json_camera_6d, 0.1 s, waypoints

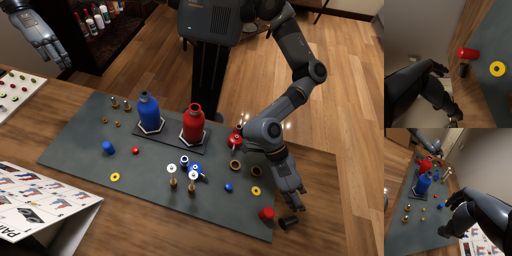R -414 -217 601, -4 55 83, 68 62 -38, 54, tips 17 11 124, 27 82 125, 6 82 125, -13 41 66. L 317 193 612, 61 51 61, 0 -77 64, 96, tips 17 12 122, 29 -106 124, 6 -106 125, -13 -40 67. Base. Camera 704, 4 -55 -83
{"right": {"position": [-0.414, -0.217, 0.601], "rotation": [0.731, -0.551, 0.402, 0.681, 0.625, -0.381], "gripper": 0.054, "thumb": [0.017, 0.011, 0.124], "index": [0.027, 0.082, 0.125], "middle": [0.006, 0.082, 0.125], "ring": [-0.013, 0.041, 0.066]}, "left": {"position": [0.317, 0.193, 0.612], "rotation": [-0.793, 0.394, 0.465, -0.005, -0.767, 0.642], "gripper": 0.096, "thumb": [0.017, 0.012, 0.122], "index": [0.029, -0.106, 0.124], "middle": [0.006, -0.106, 0.125], "ring": [-0.013, -0.040, 0.067]}, "base": [0.000, 0.000, 0.000]}

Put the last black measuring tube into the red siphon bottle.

{"right": {"position": [-0.414, -0.217, 0.601], "rotation": [0.736, -0.550, 0.395, 0.676, 0.626, -0.388], "gripper": 0.055, "thumb": [0.017, 0.011, 0.124], "index": [0.027, 0.083, 0.125], "middle": [0.006, 0.082, 0.125], "ring": [-0.013, 0.041, 0.066]}, "left": {"position": [0.318, 0.242, 0.597], "rotation": [-0.853, 0.416, 0.316, -0.176, -0.798, 0.576], "gripper": 0.076, "thumb": [0.017, -0.006, 0.123], "index": [0.028, -0.095, 0.125], "middle": [0.006, -0.094, 0.125], "ring": [-0.014, -0.041, 0.066]}, "base": [0.000, 0.000, 0.000]}
